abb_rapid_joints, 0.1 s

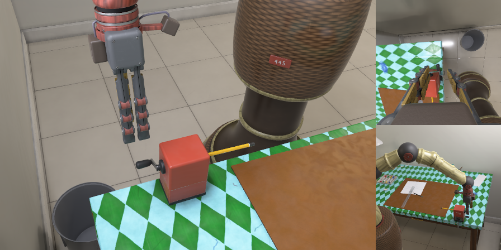R joints 19 31 29 73 13 43 17, 694 -180 171, 12 12 -98, -70 -69 -17, 50. Torso joints 249. Camera 1086 82 622, -66 -26 -70, -40 91 4
MoveAbsJ [18.9,30.9,29.0,73.1,13.4,43.1,17.2], vmax, fine, tool0;
g_MoveTo 49.7;
Set_torso [249.3];

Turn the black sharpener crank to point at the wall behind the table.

MoveAbsJ [18.2,33.6,29.7,71.9,13.9,40.9,17.1], vmax, fine, tool0;
g_MoveTo 31.8;
